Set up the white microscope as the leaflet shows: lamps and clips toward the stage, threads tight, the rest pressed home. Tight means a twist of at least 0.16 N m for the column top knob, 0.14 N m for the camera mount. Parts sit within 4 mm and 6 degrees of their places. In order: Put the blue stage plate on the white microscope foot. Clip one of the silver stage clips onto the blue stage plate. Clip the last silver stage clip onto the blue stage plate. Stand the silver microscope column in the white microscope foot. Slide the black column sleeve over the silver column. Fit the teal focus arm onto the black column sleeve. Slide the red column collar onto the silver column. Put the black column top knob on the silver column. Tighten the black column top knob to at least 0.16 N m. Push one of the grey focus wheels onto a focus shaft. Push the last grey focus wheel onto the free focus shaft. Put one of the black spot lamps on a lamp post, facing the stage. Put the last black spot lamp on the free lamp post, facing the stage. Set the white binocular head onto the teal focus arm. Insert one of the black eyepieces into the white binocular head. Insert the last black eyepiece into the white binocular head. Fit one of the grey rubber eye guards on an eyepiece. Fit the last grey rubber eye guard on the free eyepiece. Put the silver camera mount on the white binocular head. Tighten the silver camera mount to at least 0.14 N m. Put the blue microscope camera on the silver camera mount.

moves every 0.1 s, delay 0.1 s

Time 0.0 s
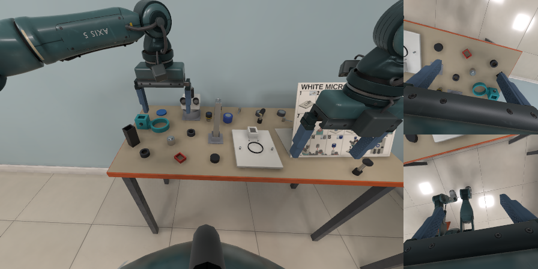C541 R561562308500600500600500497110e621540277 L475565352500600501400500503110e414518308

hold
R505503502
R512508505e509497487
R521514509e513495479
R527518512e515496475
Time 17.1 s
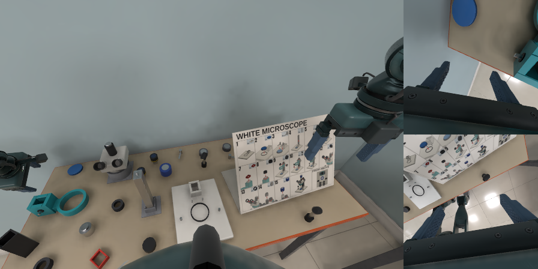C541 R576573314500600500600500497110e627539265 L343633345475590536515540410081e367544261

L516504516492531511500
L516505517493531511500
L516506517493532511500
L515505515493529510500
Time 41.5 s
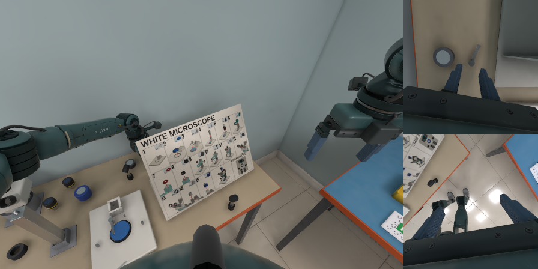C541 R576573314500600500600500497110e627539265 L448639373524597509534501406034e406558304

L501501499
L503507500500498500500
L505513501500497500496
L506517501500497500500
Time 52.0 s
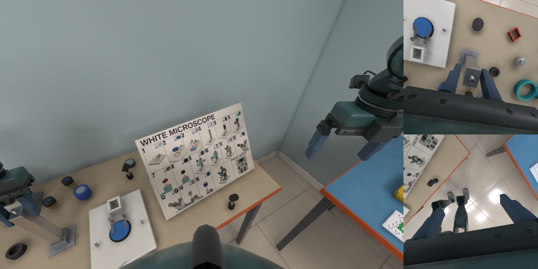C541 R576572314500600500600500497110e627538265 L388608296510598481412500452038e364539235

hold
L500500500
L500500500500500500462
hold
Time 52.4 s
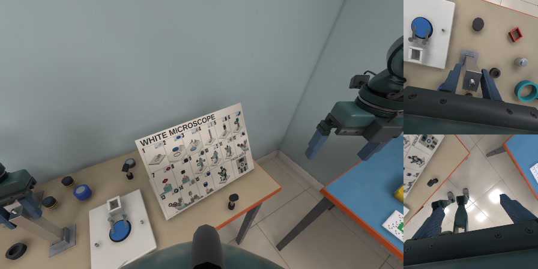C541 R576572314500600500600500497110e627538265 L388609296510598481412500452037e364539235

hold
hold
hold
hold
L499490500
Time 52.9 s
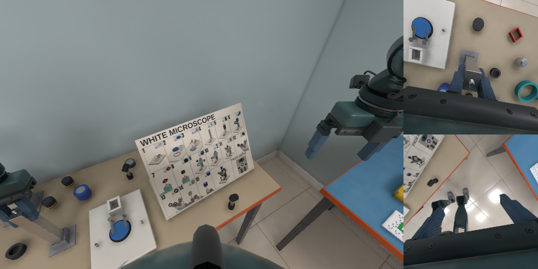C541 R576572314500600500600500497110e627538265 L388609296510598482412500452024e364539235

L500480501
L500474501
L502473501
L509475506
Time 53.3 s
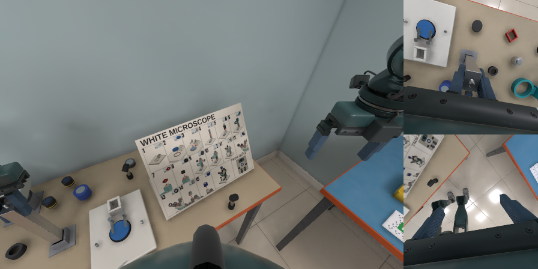C541 R576572314500600500600500497110e627538265 L388601296510598481412500452024e364538234

L518480513
L530487521
L540492527e502498540
Re501501501 L546494530500500499500e505496547
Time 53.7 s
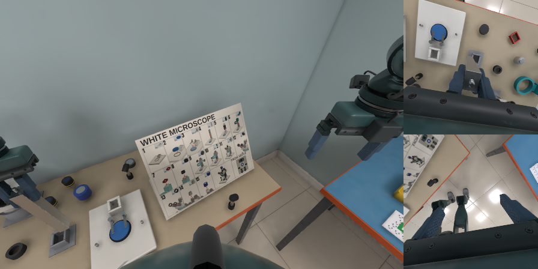C541 R576572314500600500600500497110e627538265 L398594302510598481412499452024e364539241

Re501503501 L547494531e508494549
L544494530e512497547
L540495527501500499500e514496541
L528501518
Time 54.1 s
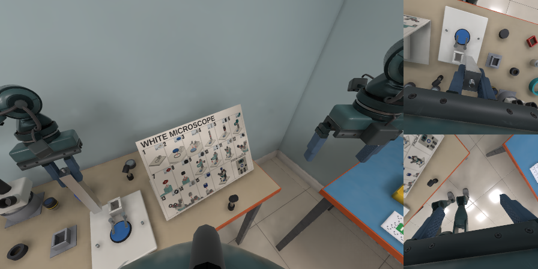C541 R576573314500600500600500497110e627540265 L417593315511598481412500452024e367538261

L516507511
L507507504
hold
hold
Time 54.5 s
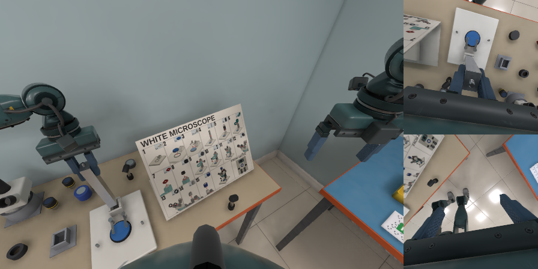C541 R576573314500600500600500497110e627540265 L424595319511598481412501452024e371538270

hold
L499500500
L500502500
L500504500
L501505500
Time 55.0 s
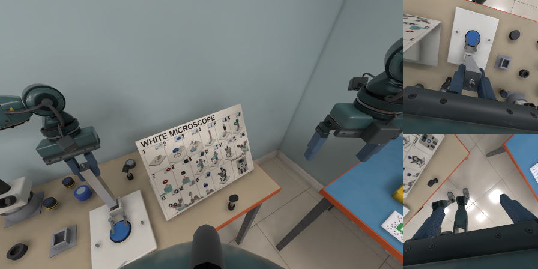C541 R576573314500600500600500497110e627540265 L423596319512598482412501452024e370538270

L501505500
L500505500
L500505500
L500505500500501501500
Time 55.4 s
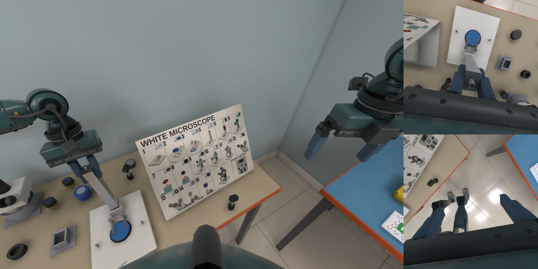C541 R576573314500600500600500497110e627540265 L424598319511598482412501452024e371539270

L500505500
L500505500500500500500
L500505500
L500504500
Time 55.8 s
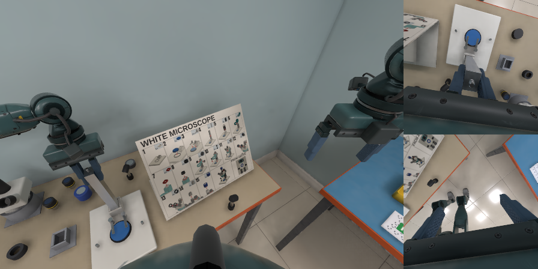C541 R576573314500600500600500497110e627540265 L424601319511598482412501452024e371539271

L500504500
L500505500
L500505500
L500505500
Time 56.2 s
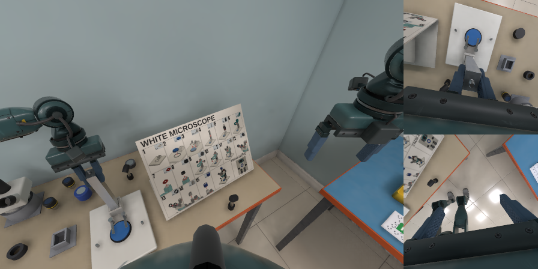C541 R576573314500600500600500497110e627540265 L424603319511598482412501452024e371540271

L500505500
L500505500
L500504500
L500504500
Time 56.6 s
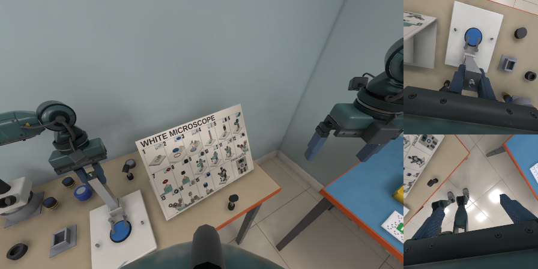C541 R576573314500600500600500497110e627540265 L424606319511598482412501452024e371541271

L500504500
L500504499
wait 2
L499501500
L499501500500500500515
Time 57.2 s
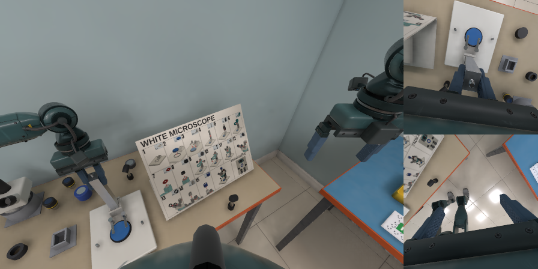C541 R576573314500600500600500497110e627540265 L424606319511598481412501452024e371541272

L499501500500500500513
hold
hold
L500498500
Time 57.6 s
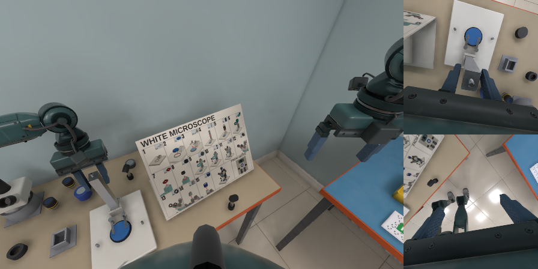C541 R576573314500600500600500497110e627540265 L424607319511598481412501452039e371541271

L499489502
L498477504
L494466504500496501500
L490460501500491503500
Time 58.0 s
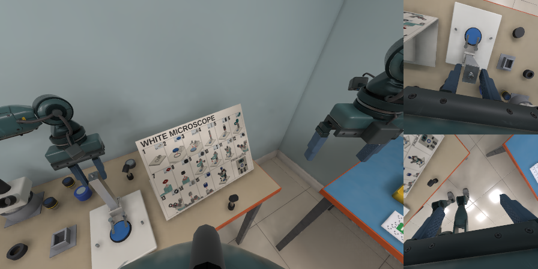C541 R576573314500600500600500497110e627540265 L423600320511598482412501452037e371540271

L484463493500481507500
L479470485500473510505
L477476481500469512500
L476480480501467512500
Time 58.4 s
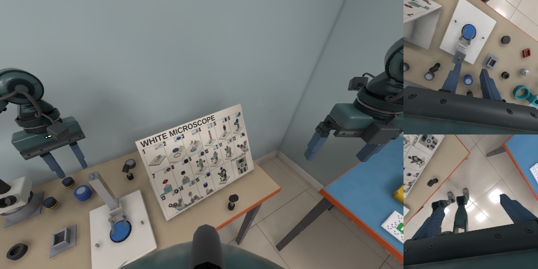C541 R576573314500600500600500497110e627540265 L415585316505599485432492427042e368537265

L475486479502467511500
L474492478503467510500
L474499478504467510500
L473505478506467509504
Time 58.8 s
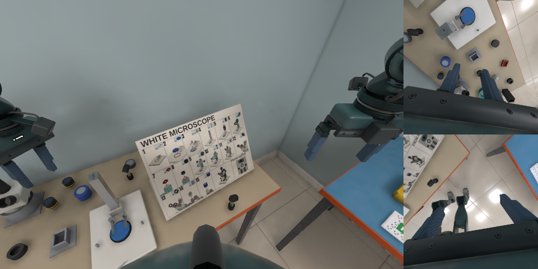C541 R576573314500600500600500497110e627540265 L404580307497599489476488404042e365537253

L472510477507467509500
L472513476507467509508e500508459
Re501497500 L472514476508467509500e502510459
L472514476508467509504e504511458
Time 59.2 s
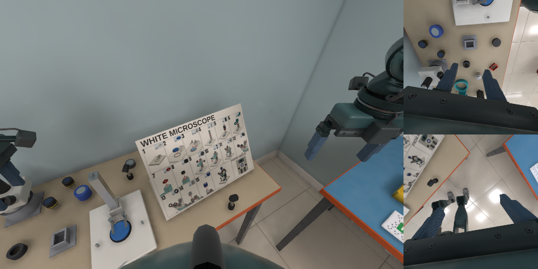C541 R576572314500600500600500497110e627540265 L392584297487599495526499403050e363539237

L472513475508467508500
L472514475508467508500
L472514475508467508500
L471513475509468508504
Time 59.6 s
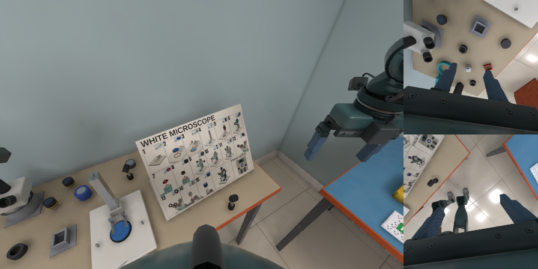C541 R576573314500600500600500497110e627539264 L380591287477597499568515428054e366543219

L471513475510468508500e514506466
L472514475510468507500e515509467
L472514475512468507500
L472514475513468507504
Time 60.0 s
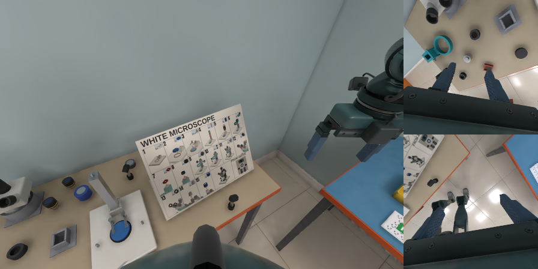C541 R576573314500600500600500497110e627539264 L368597277467595500590531471058e372545204

L472514475514469506500e521508469
L474513477514472505500e522513472
L484508486510482503500
L495502495
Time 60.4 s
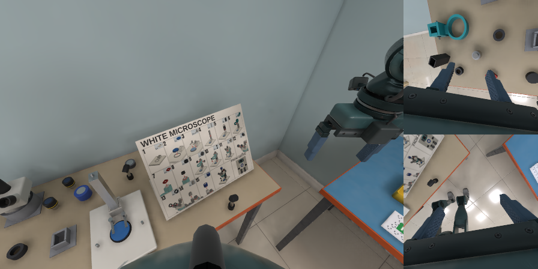C541 R576573314500600500600500497110e627539264 L356603267460592503590539518062e380549191

hold
L500500501
L498501499501499501504
L488506490507488503500
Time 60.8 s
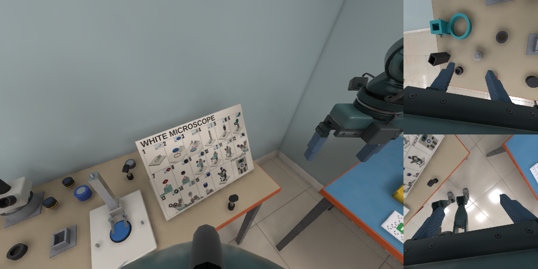C541 R576573314500600500600500497110e627539264 L356603266459591503590539521062e382550189

L478511481514477504500e517499482
L473513476518471505497e518488479
L472513475518471506500e516484481
L472513475519471506507e514486486
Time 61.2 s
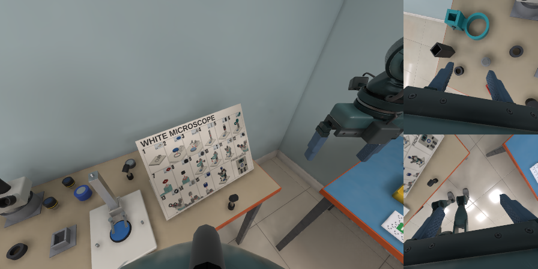C541 R576573314500600500600500497110e627539265 L347607259452588507574536557066e387548183

L472513475519471505500e511487489
L472512475519471505500e507489494
L472512475518471506500e505493495
L474512476517473506500e502494498
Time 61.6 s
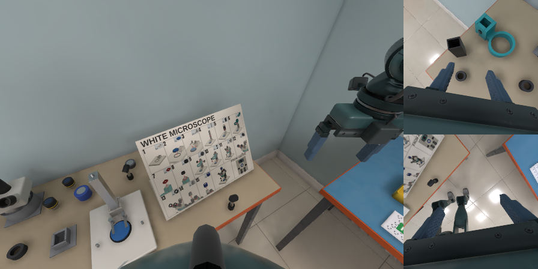C541 R576573314500600500600500497110e627539264 L334613248443582508540519590063e392543178

L475512478516475505500e500496499
L478513485512482503500e494497505
L482514492507490502500e491500508
L490509497502496501500e494501505
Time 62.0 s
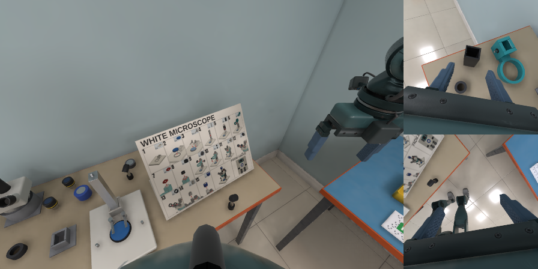C541 R576573314500600500600500497110e627539265 L324618240436577505509501600063e391541178

Le498500501
hold
hold
Re500499500 L494505502500501500500e493496506
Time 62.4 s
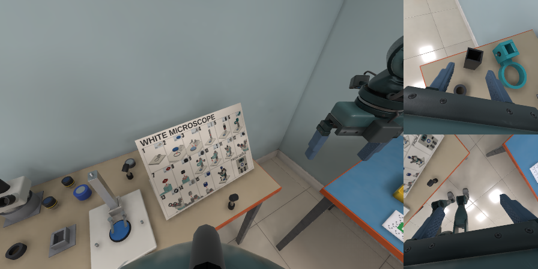C541 R576572314500600500600500497110e627539265 L322619240436577504507500600063e390540180

Re500498500 L489512505500502500503e486494513
L486516505500502500500e486499514
L485517503500501500493e489507512
Re500501500 L485517502e491509510
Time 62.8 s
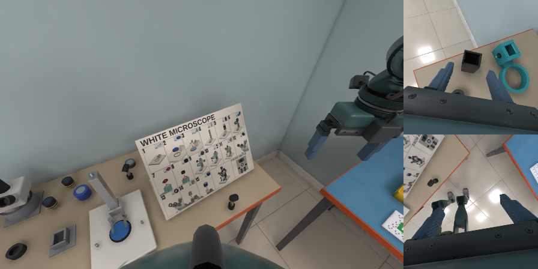C541 R576572314500600500600500497110e627538264 L318624241436577506509500600066e385539184

L486517502500500500493
L486518501
L486517501
L487515501
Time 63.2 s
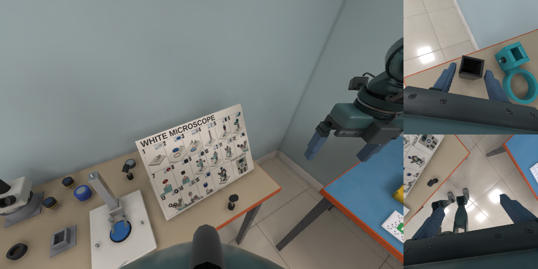C541 R576573314500600500600500497110e627539265 L311632242436577506509500600056e381545189

L490512501
L495506500
L498502500500500500503
L500500500
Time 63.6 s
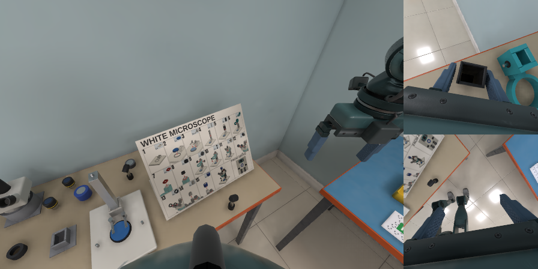C541 R576573314500600500600500497110e627539265 L308637242436577506509500600056e379548192

L501500500500500500460
L500500500500500500460
L500500500500500500460
L500500500500500500460
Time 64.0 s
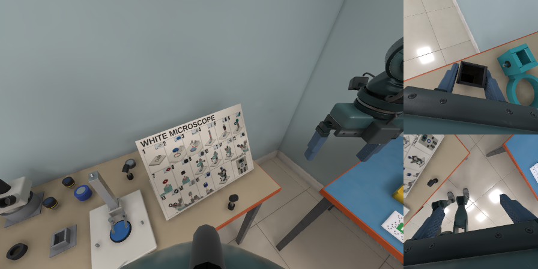C541 R576573314500600500600500497110e627539265 L308637242436577506509500600043e379548192

L500500500500500500490
L500500500500500500490
L500500500500500500490
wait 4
L501489501500501500500
L504477503499503500500
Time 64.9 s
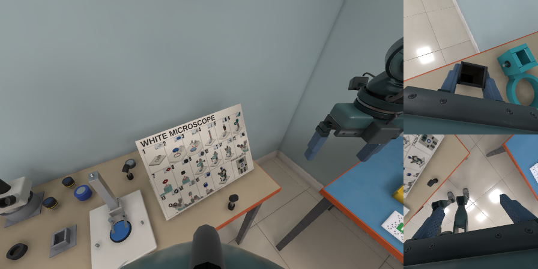C541 R576573314500600500600500497110e627539265 L308636243436577506509500600040e379548192

L516472512497510497500
L530474523495519494500
L541476531493526491500
L546477535492529490500
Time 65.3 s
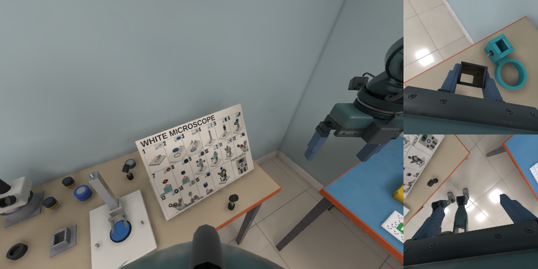C541 R576573314500600500600500497110e627539265 L317625249443581514529504596040e380537190

L549478536491530490500
L550478536491531490500
L551478536491531489500
L551478536492531489500e499471519
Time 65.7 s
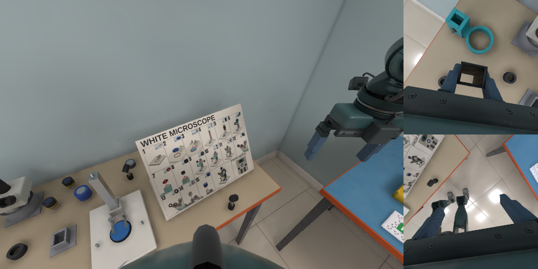C541 R576573314500600500600500497110e627539265 L338615264463590523568509573040e379518197

L551478535493531490500e499483514
L551477535494532491500e498492510
L551477535496532491500e496500507
L550477535499531492500e494507505
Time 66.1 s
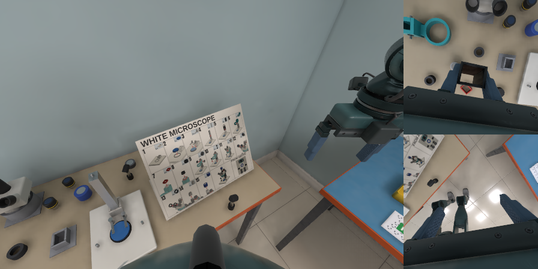C541 R576573314500600500600500497110e627539265 L360606278487596525594504534040e378509204

L550476536503531493500e493510504
L550475536506531493500e491515505
L550475536509531494500
L550475536511531494500
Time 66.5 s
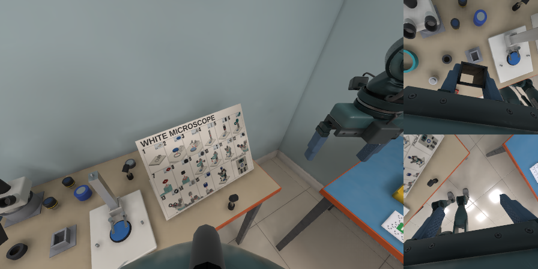C541 R576573314500600500600500497110e627539265 L381595293509595530599494488040e375513206

L550475535512531494500
L550475535512531494500
L550475534512530494500
L550475533512530494500
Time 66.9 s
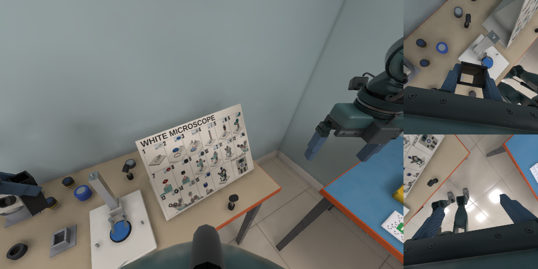C541 R576573314500600500600500497110e627539265 L403584307532587537583493444040e370522213

L547476531511529494500
L542479528510526495500
L531490520507518496500
L519500512504511497500
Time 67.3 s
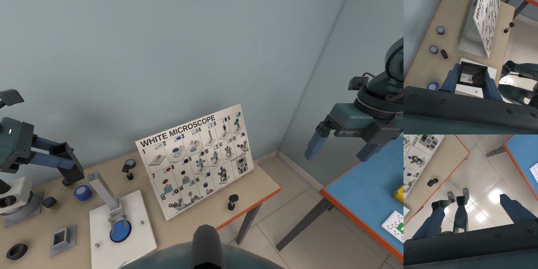C541 R576573314500600500600500497110e627539265 L422575319553579532553499416040e364532230

L508504505502505499500
hold
hold
hold
